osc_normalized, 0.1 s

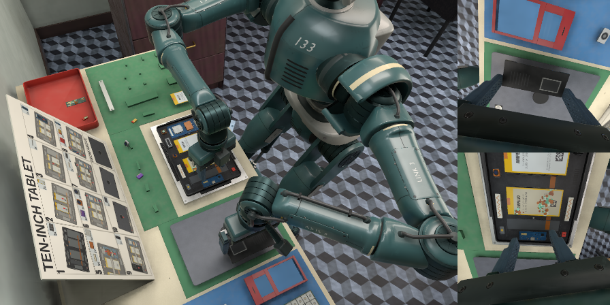R 359 109 909, 0 0 -100, -96 -28 0, 55. L 359 314 916, 0 0 -100, 100 1 0, 109. Base. Camera 557 536 1693, -28 -48 -83, -90 43 5

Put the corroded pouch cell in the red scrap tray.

[-0.008, -0.024, -0.003, 0.007, 0.003, 0.113, 0.00, 0.000, 0.000, 0.000, 0.000, 0.000, 0.000, -0.82, 0.000, 0.000, 0.000]
